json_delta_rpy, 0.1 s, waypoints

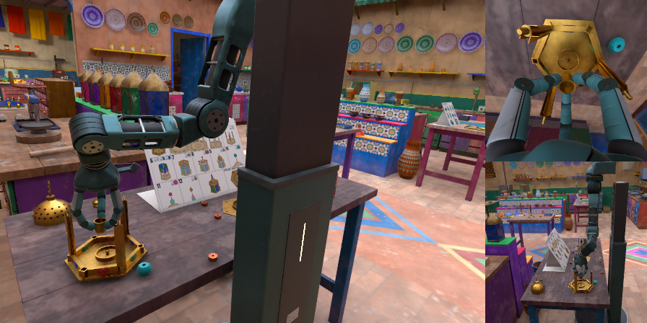R 172 336 109, 2 3 -100, -92 38 0, 23, tips 0 -18 152, 18 10 152, -18 10 152. Base. Camera -510 505 466, 71 -64 -29, -66 -75 6

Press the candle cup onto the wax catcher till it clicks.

{"arm": {"position": {"x": 0.0, "y": 0.0, "z": -34.0}, "rotation": {"roll": -1.1, "pitch": 0.9, "yaw": -2.0}, "grip": 0.06, "thumb": {"thumb_x": 0.0, "thumb_y": 20.7, "thumb_z": -10.9}, "index": {"index_x": -26.7, "index_y": -15.8, "index_z": -16.9}, "middle": {"middle_x": 24.8, "middle_y": -13.9, "middle_z": -15.8}}}
